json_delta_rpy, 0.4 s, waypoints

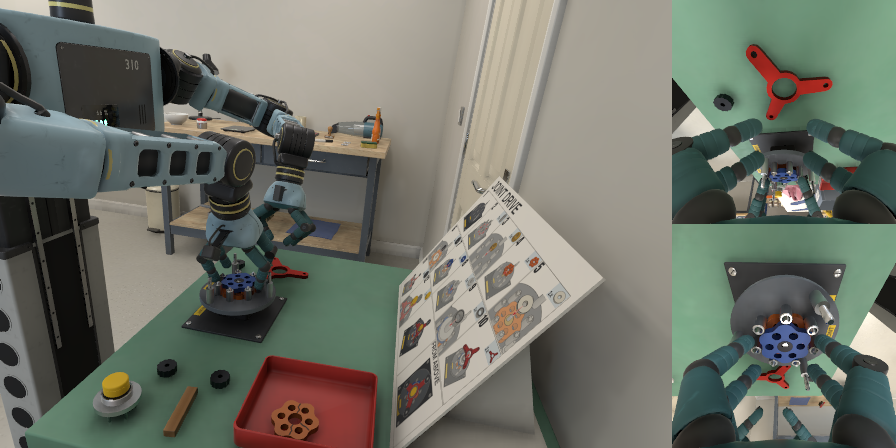R 368 -29 79, -3 30 -95, -100 -8 1, 62, tips 19 -38 131, 19 40 131, -19 34 131, -19 -34 131. L 376 117 73, -2 -34 -94, 100 -7 0, 39, tips 19 28 112, 19 -27 112, -19 -27 111, -19 27 112. Base. Camera 647 -583 403, -20 92 -34, 97 24 9

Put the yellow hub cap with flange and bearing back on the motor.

{"right": {"position": {"x": -1.8, "y": -6.6, "z": 30.8}, "rotation": {"roll": -0.8, "pitch": 0.1, "yaw": -0.5}, "grip": 0.38, "thumb": {"thumb_x": 0.0, "thumb_y": 12.1, "thumb_z": 0.0}, "index": {"index_x": 0.0, "index_y": -14.1, "index_z": 0.0}, "middle": {"middle_x": 0.0, "middle_y": -3.8, "middle_z": 0.1}, "ring": {"ring_x": 0.0, "ring_y": 3.8, "ring_z": 0.1}}, "left": {"thumb": {"thumb_x": 0.0, "thumb_y": 0.2, "thumb_z": 0.1}, "index": {"index_x": 0.0, "index_y": -0.3, "index_z": 0.1}, "middle": {"middle_x": 0.0, "middle_y": -0.2, "middle_z": 0.9}, "ring": {"ring_x": 0.0, "ring_y": 0.0, "ring_z": 0.5}}}
